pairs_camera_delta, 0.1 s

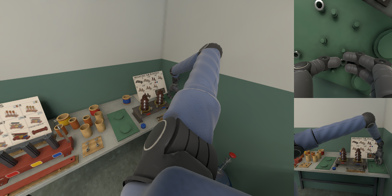R 306 6 1182, 0 84 54, -81 -32 49, 7, tips 0 -17 158, 15 9 159, -15 15 160. Base. Head -68 32. Camera 640, 0 -85 -53

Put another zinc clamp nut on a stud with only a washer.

position x=-2 y=-8 z=-7 rotation rx=-0.1 ry=-2.5 rz=-1.6 grip=-3 thumb thumb_x=+0 thumb_y=+2 thumb_z=-1 index index_x=+0 index_y=+0 index_z=+0 middle middle_x=+0 middle_y=-3 middle_z=-1 | base forward=+0 left=+0 turn_left=+0.0 | head pan=+0.2 tilt=+0.0
